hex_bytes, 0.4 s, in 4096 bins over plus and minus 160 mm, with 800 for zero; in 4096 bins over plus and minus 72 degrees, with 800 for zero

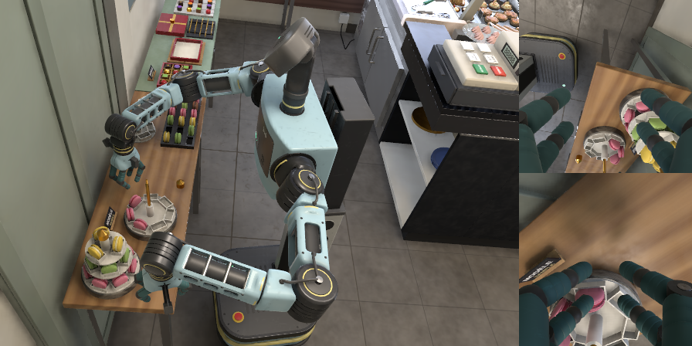R -305 1097 957, -1 100 -1, 58 1 81, 24, tips 18 -20 131, 19 20 131, -19 20 131, -19 -20 131. L -120 962 509, -6 98 20, -96 0 -28, 63, tips 19 40 131, 19 -40 131, -19 -40 131, -19 40 131. Base. Camera 1203, 8 73 68, 99 -11 0

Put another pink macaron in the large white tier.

AFDCEB82180180A9CCC978008008008008008008008008008008008008008008008008008006EB800800800800800800800800800800800800800800800
